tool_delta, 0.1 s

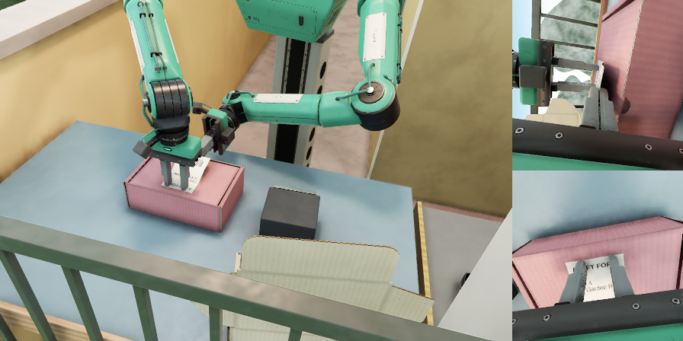R -148 587 688, 0 100 -1, -95 0 30, 30. L -114 581 782, -45 17 -88, 8 99 15, 0. Base. Camera 1461, 3 62 78, 100 -6 0

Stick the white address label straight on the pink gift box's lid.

R499500505500500500501 L500501499500500500500 B500500500
